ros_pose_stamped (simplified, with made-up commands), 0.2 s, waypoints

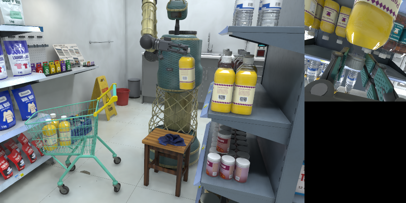R 720 263 1122, -11 98 -15, -99 -11 0, 40. Base. Camera 1943 591 1195, -88 -38 -29, -40 92 2
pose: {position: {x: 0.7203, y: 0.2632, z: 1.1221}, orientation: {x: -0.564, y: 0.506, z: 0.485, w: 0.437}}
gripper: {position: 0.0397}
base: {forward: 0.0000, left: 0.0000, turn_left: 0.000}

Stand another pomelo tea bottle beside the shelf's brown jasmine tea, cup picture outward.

pose: {position: {x: 0.7168, y: 0.3071, z: 1.1255}, orientation: {x: -0.532, y: 0.489, z: 0.509, w: 0.466}}
gripper: {position: 0.0000}
